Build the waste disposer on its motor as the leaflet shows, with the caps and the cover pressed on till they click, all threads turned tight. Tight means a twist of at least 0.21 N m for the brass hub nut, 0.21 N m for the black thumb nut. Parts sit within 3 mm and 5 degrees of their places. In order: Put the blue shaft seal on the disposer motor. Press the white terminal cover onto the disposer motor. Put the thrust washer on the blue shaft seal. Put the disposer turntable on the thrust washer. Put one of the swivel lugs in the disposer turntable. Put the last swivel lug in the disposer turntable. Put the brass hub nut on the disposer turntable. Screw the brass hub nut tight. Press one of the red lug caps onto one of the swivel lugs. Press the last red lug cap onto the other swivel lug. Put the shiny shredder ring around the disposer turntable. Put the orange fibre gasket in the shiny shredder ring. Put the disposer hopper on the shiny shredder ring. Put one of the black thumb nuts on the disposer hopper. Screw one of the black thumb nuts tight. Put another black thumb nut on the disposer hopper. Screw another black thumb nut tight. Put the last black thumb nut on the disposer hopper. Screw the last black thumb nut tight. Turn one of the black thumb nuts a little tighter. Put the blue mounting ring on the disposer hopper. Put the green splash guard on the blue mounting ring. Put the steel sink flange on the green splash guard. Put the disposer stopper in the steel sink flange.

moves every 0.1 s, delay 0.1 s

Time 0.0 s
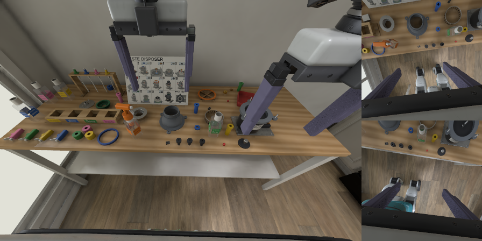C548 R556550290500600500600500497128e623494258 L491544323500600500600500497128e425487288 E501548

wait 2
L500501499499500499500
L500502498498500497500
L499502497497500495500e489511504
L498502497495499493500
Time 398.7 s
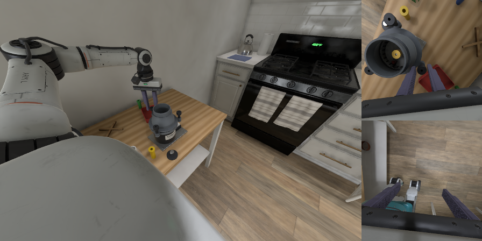C542 R582552237500600500571500429128e609497167 L465598386500600501400500501035e414520331 E545542

L500500500500448500500
L500500501500448500500
L500500500500448500500
L500500500500448500500
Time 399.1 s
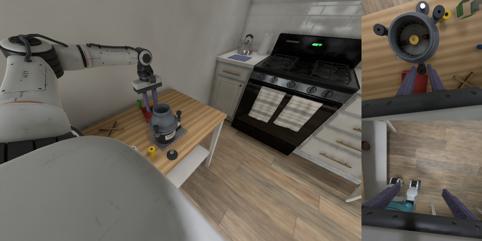C542 R582552237500600500571500429128e609497167 L465598386499600500430500429035e415518331 E545542

L500500500501448499500
L500500500501448499500
L500500500500448500500
L500499500500447500500
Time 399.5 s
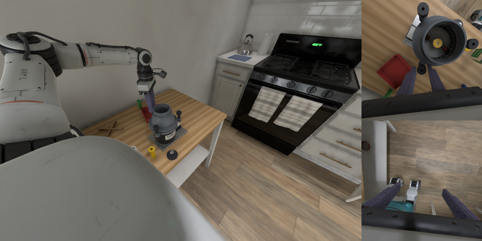C542 R582552237500600500571500429128e609497167 L465598386500600501502501400035e415517331 E545542

L500500500500447499500
L500500500500448499500
L499500500500448500500
L500500500500448500500
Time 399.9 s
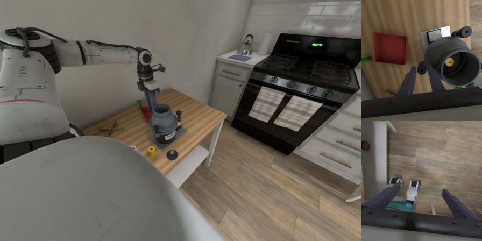C542 R582552237500600500571500429128e609497167 L465598386500600501574501432035e416515331 E545542

L500500499500448499500
L500500500500448499500
L500500500500448499500
L500500500500448500500
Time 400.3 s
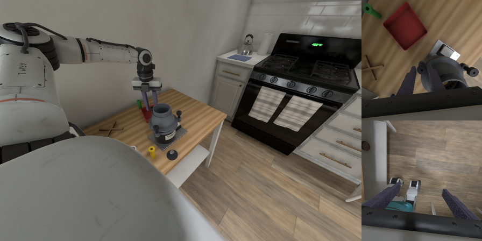C542 R582552237500600500571500429128e609497167 L465598386500600501600500505035e417513331 E545542

L500500500500448500500
L500500500500447500500
L500500500501448499500
L500500500501448499500
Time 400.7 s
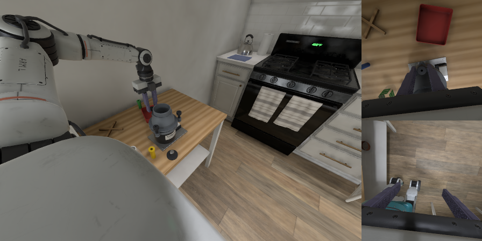C542 R582552237500600500571500429128e609497167 L465598386499600500565500576035e419510331 E545542

L500500500500448499500
L500500500500448500500
L500500500500448500500
L501499500500460499500
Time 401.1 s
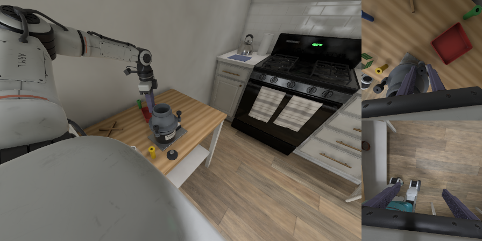C542 R582552237500600500571500429128e609497167 L465598386499600500491499600035e420506331 E545542

L500500500500481500500
L500500500500495500500
hold
hold
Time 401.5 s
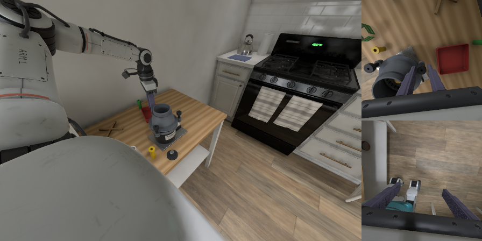C542 R582552237500600500571500429128e609497167 L465598386499600500456499590035e422504330 E545542

L500500500500501500465
hold
hold
hold
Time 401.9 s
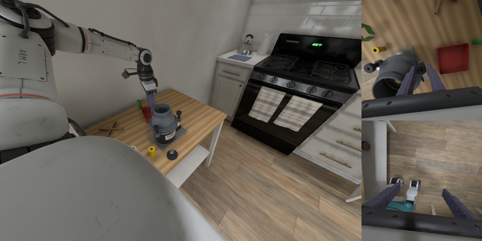C542 R582552237500600500571500429128e609497167 L465598386500600500456500590035e422504330 E545542

hold
hold
L500500500500512500500
L500500500500533500500
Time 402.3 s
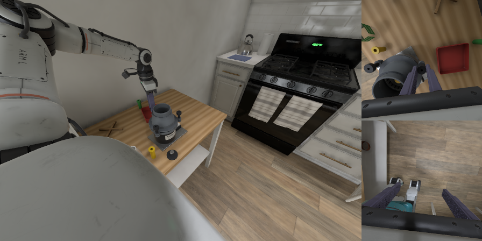C542 R582552237500600500571500429128e609497167 L465598386500600500456500590025e422504330 E545542

L500500500500547501500
L500500500500551501500
L500500500500552501500
L500500500500552501500e496507500
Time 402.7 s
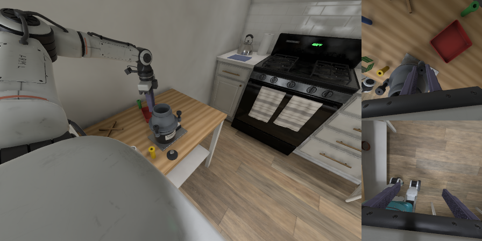C542 R582552237500600500571500429128e609497167 L465598386500600500508500600025e419508331 E545542

L500500500500552500500
L500500500500553501500
L500500500500553501500
L500500500500552501500
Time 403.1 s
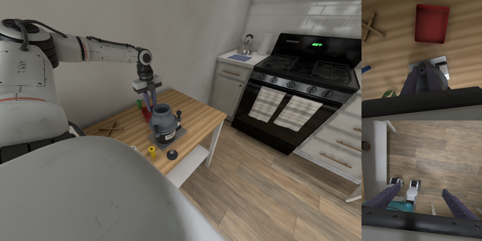C542 R582552237500600500571500429128e609497167 L465598386500600500577500564025e417512331 E545542

L500500500500552501500
L500500500500552501500
L500500500500552501500
L500500500500552501500
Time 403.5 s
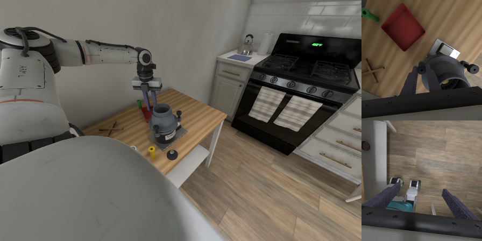C542 R582552237500600500571500429128e609497167 L465598386500600501598500480025e415516331 E545542

L500500500500552501500
L500500500500553502500
L500500500500553502500
L500500500500552501500
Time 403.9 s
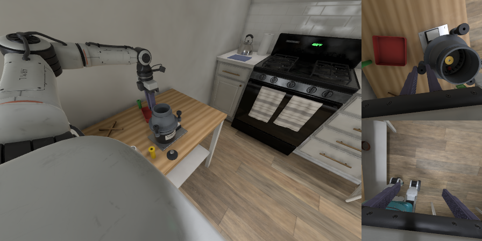C542 R582552237500600500571500429128e609497167 L465598386500600500553500415025e415518331 E545542

L500500500501552501500
L500500500501552501500
L500500500501552501500
L500500500501553501500
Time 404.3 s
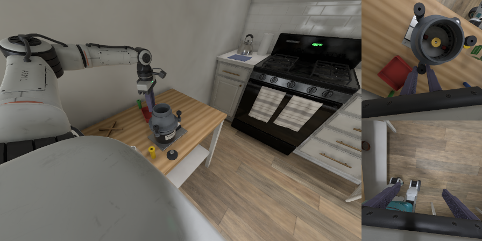C542 R582552237500600500571500429128e609497167 L465598386500600500477500403025e414519331 E545542

L500500500501553501500
L500500500500552501500
L500500500500552501500
L500500500500552501500
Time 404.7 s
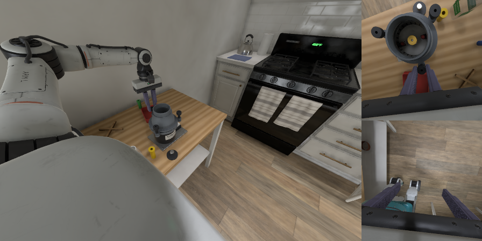C542 R582552237500600500571500429128e609497167 L465598386500600500414500449025e414520331 E545542

L500500500500552501500
L500499500500553501500
L500499500500541501500
L500499500500519501500
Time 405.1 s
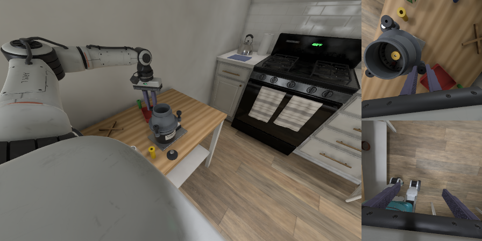C542 R582552237500600500571500429128e609497167 L465598386500600500404500527025e414521331 E545542

hold
hold
L500499500501500501510
hold
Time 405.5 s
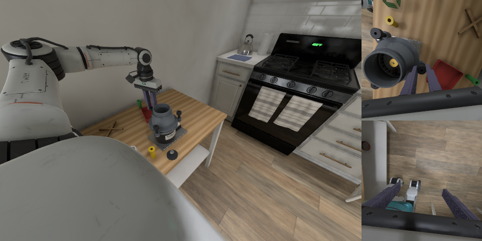C542 R582552237500600500571500429128e609497167 L465598386500600500409500542025e414521331 E545542

hold
hold
hold
hold
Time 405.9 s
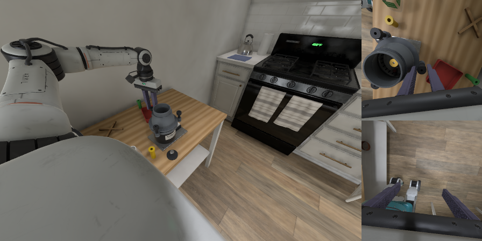C542 R582552237500600500571500429128e609497167 L465598386500600501409500543033e414521331 E545542

L499501500
hold
L500501500500496500500
L500501500500478500500
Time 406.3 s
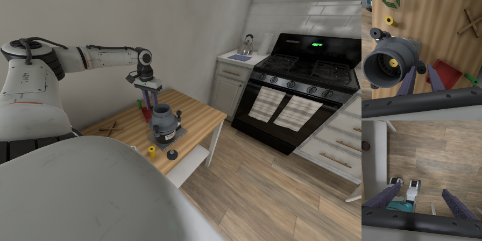C542 R582552237500600500571500429128e609497167 L465598386499600501409499542035e414521331 E545542

L500501500500458499500
L500500500500449499500
L500500500500448499500
L500500500500448500500
